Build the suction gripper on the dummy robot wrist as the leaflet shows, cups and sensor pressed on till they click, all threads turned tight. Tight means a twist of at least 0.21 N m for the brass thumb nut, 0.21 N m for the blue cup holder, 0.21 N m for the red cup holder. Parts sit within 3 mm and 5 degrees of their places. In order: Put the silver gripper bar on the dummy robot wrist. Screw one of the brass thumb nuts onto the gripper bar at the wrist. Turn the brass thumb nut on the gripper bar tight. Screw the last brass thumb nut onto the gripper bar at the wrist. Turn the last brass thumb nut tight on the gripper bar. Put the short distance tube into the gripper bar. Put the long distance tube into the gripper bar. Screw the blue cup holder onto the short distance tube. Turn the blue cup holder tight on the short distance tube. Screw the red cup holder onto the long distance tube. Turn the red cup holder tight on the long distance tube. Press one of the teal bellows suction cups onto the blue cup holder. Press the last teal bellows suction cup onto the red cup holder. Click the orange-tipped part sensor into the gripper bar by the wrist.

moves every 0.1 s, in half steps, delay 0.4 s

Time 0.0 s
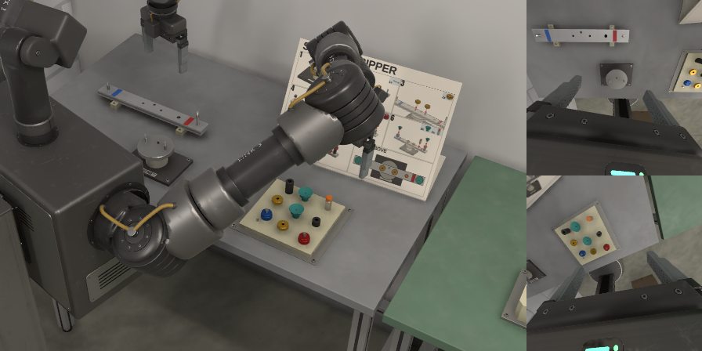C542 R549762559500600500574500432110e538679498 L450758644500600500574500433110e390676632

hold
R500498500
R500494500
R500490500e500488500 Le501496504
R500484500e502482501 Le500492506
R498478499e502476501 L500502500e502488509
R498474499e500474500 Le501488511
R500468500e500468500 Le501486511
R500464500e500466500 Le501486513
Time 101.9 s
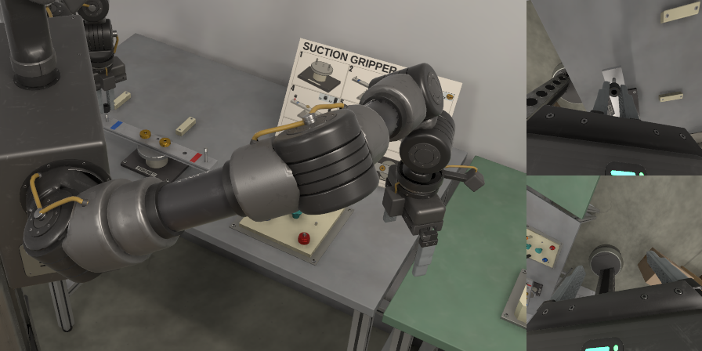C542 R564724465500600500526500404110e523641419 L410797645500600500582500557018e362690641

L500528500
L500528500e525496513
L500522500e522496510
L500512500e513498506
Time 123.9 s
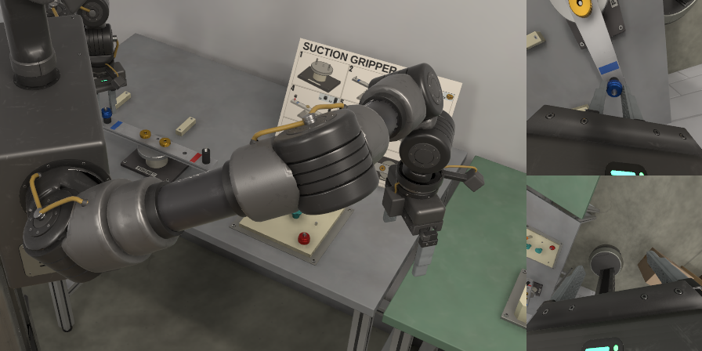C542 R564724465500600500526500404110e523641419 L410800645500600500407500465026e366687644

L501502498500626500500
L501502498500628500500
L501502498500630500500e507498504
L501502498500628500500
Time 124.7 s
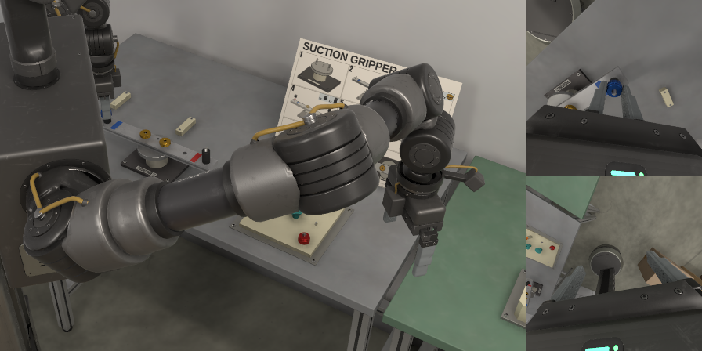C542 R564724465500600500526500404110e523641419 L410800645500600500487500599026e368686644

L500500500500576500500
L500500500500530500500
hold
hold
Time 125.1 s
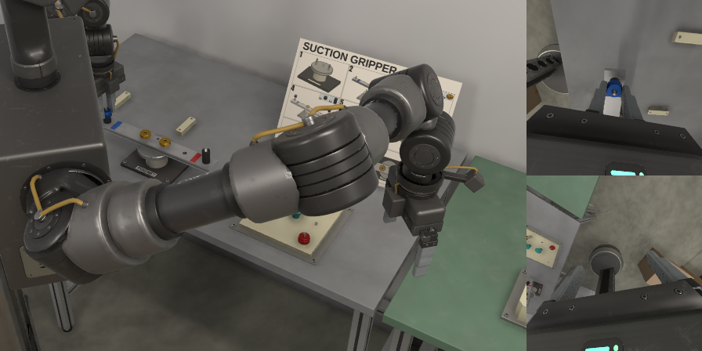C542 R564724464500600500526500404110e523641419 L410800645500600500577500564026e368685645

L500500500500500500510
L500500500500500500508
hold
hold
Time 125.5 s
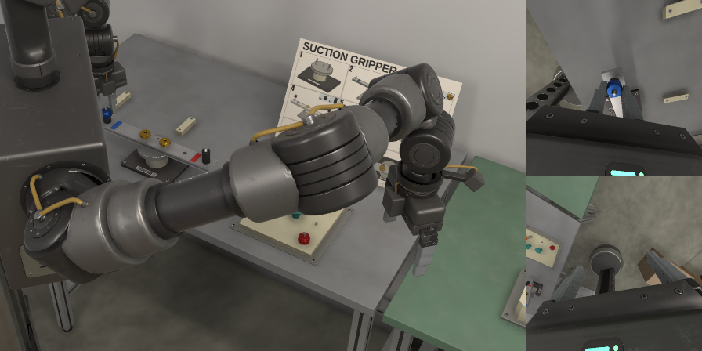C542 R564724465500600500526500404110e523641419 L410800645500600500584500554026e369685645

L500500500500492500500
L500500500500450500500
L500500500500404500500e494506498
L500500500500380500500
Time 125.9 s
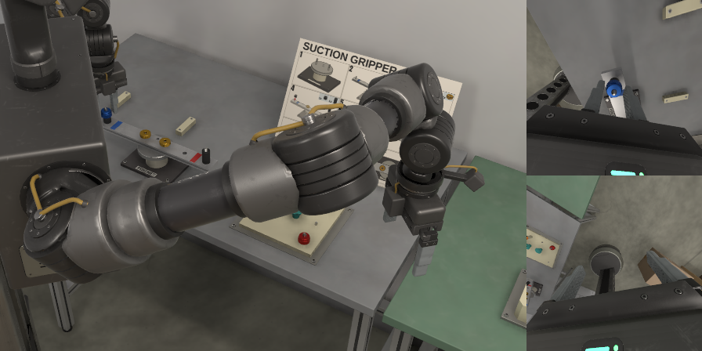C542 R564724465500600500526500404110e523641419 L410800645500600500584500554034e369685645

L500500500500374500500
L498502499500374500500e496506499
L500502500500372500500
L500504500500374500500
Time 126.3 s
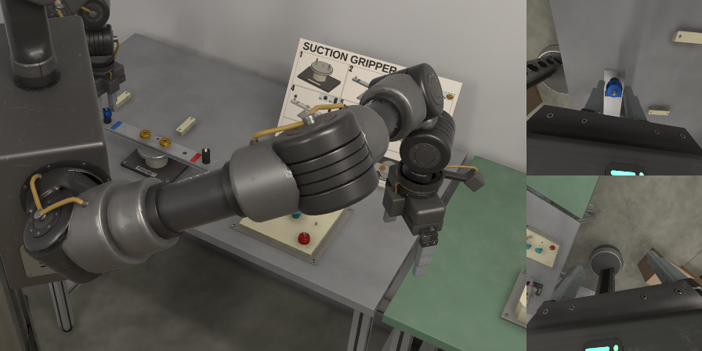C542 R564724465500600500526500404110e523641419 L411800645500600500543500590034e368685645

L500504500500374500500e500504500
L500504500499374502500
L500502500499376502500e496508499
L501502498500374500500
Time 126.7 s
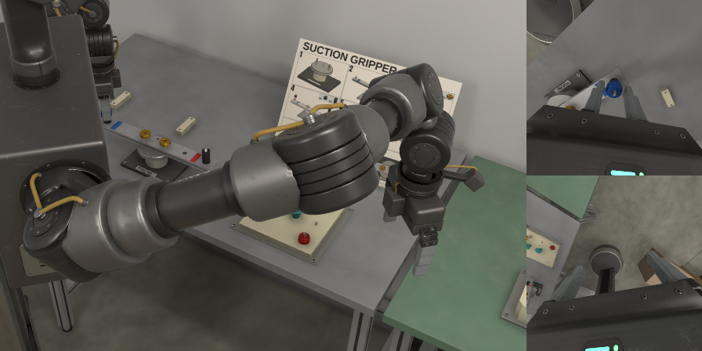C542 R564724465500600500526500404110e523641419 L410801645500600500456500590034e368686644

L500502500502374501500
L498504499500374500500e498506501
L500504500500374500500
L500502500500374500500
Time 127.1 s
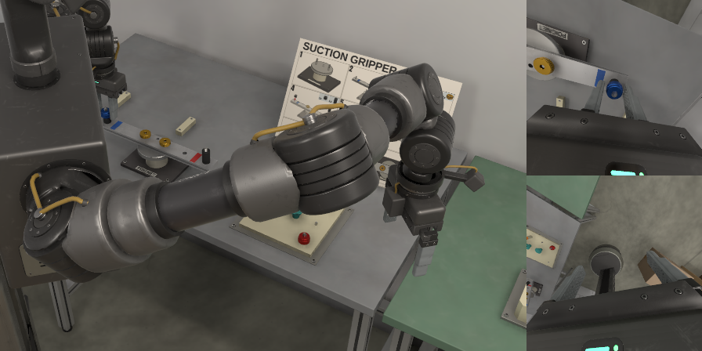C542 R564724465500600500526500404110e523641419 L411801645500600500402500521034e367687644

L501502498499374502500e496508499
L501502498500374500500
L500500500500374500500
L498500499500374500500
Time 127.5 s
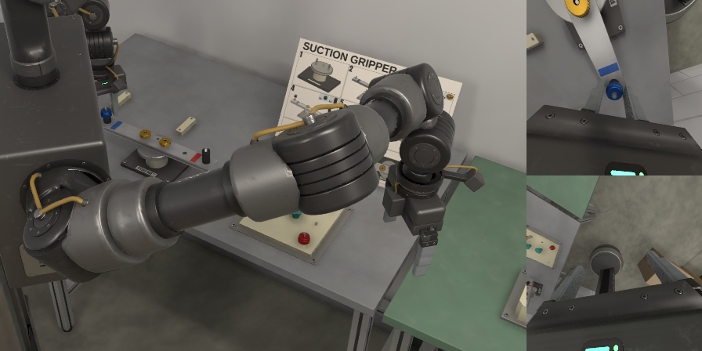C542 R564724465500600500526500404110e523641419 L410802645500600500416500446034e367688644

L500500500500374500500e495506496
L502500499500374500500
L500500500500372500500
L500500500500374500500e495508496
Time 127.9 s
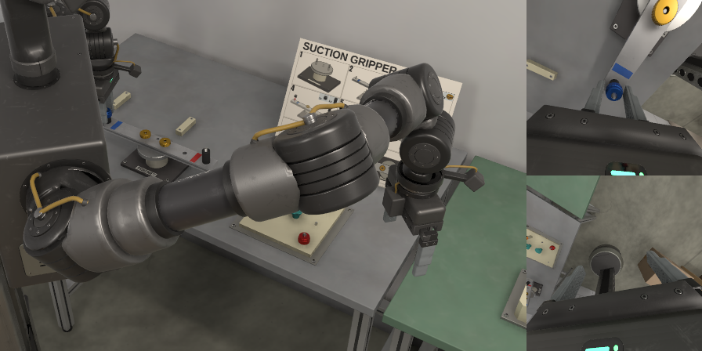C542 R564724465500600500526500404110e523641419 L410802645500600500490500400034e366689644

L500498500500382500466
L500498500500422500500
hold
L501500498500494500500
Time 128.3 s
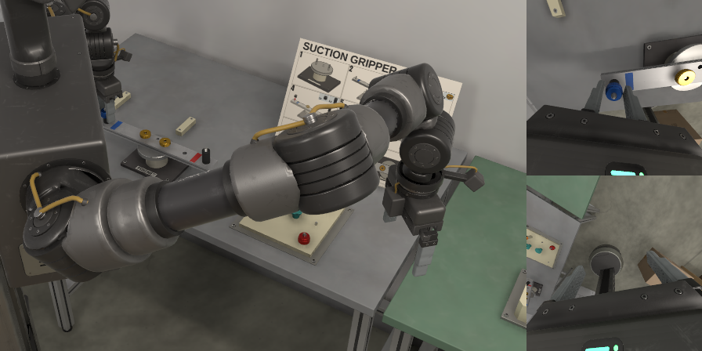C542 R564724465500600500526500404110e523641419 L410802645500600500571500430034e366690644

hold
hold
L501500498498550499500
L501500498498600499500e502498501
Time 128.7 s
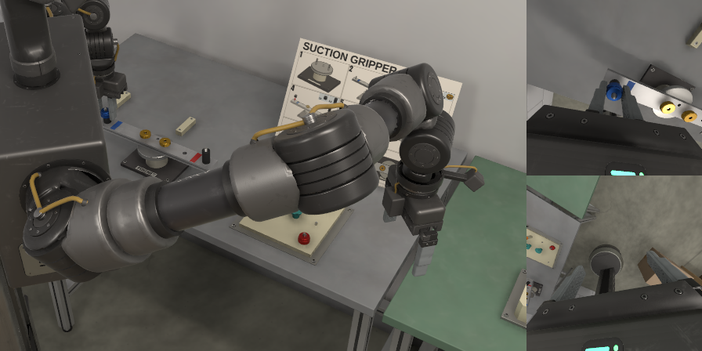C542 R564724465500600500526500404110e523641419 L410802645500600500595500469026e365691643

L501500498500626500500
L501500498500626500500
L501500498500626500500e504494501
L500500500500626500500
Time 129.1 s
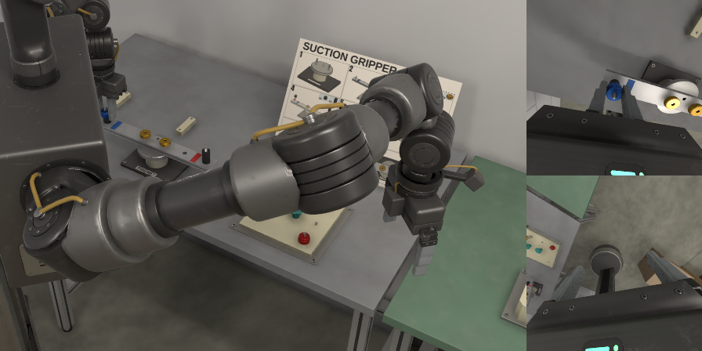C542 R564724465500600500526500404110e523641419 L410802645500600500579500439026e366690643

L500500500498626499500
L500500500498626499500e501496502
L500500500500626500500
L500500500500628500500
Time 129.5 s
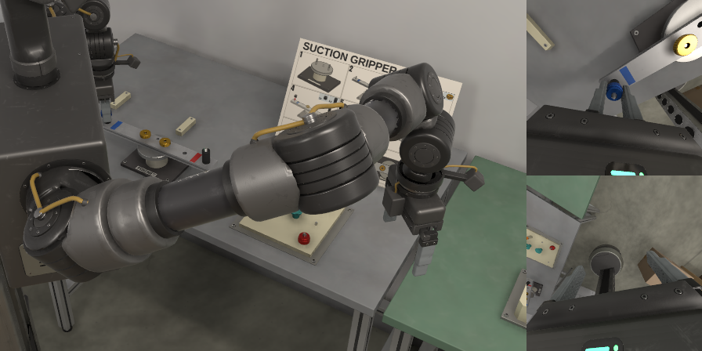C542 R564724465500600500526500404110e523641419 L410802645500600500513500401026e366690644

L500500500500628500500e503496503
L500500500500628500500
L500500500500628500500
L500500500500626500500e501498502
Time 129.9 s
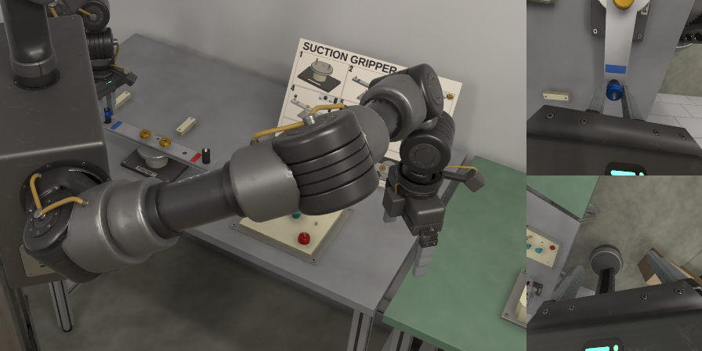C542 R564724465500600500526500404110e523641419 L410802645500600500423500436026e367688644

L500500500500626500500
L500500500500626500500
L500500500500628500500e505498504
L500500500500628500500
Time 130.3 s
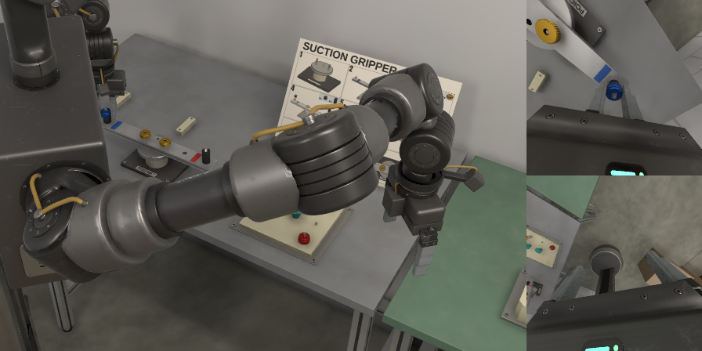C542 R564724465500600500526500404110e523641419 L410802645500600500402500521026e368687645

L500500500500626500500
L500500500500626500500e503502503
L500500500500626500500
L501500498500624500500
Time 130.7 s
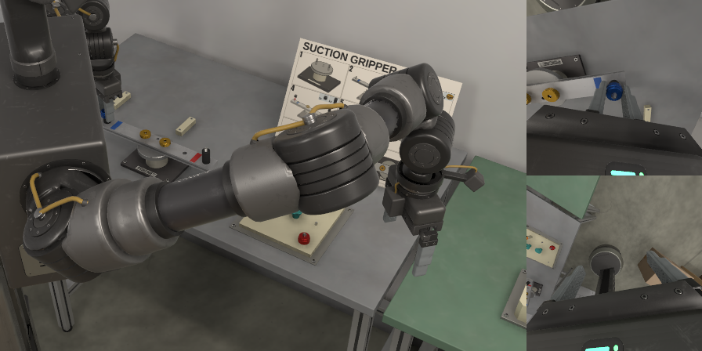C542 R564724465500600500526500404110e523641419 L410802645500600500456500590026e369687645

L501500498500626500500
L501500498500620500500e501502502
L501500498500578500500
L501500498500530500500
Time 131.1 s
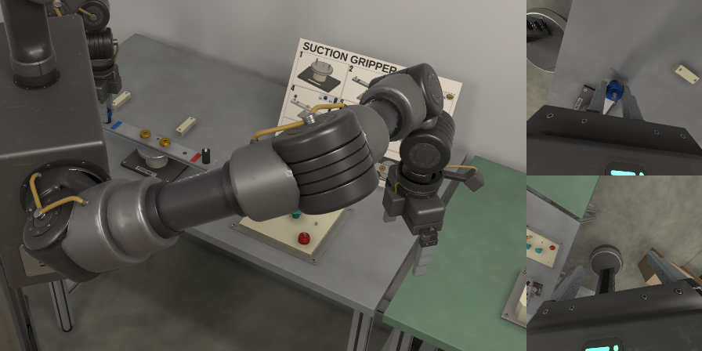C542 R564724465500600500526500404110e523641419 L410802645500600500542500591026e370686645

hold
hold
L501500498500500500510
L501500498500500500508
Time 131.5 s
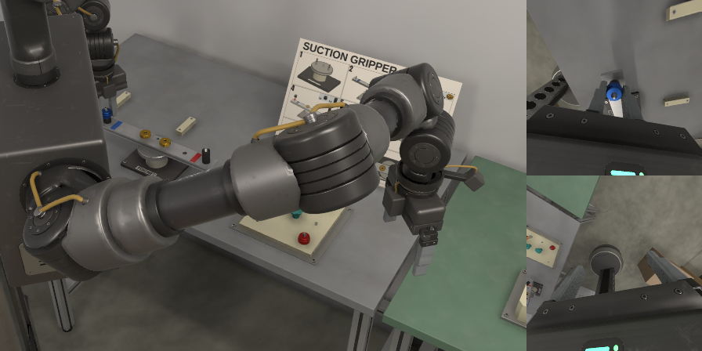C542 R564724465500600500526500404110e523641419 L410803645500600500584500554026e370686645

hold
hold
L500500500500490500500
L499500502500450500500
L500500500500404500500
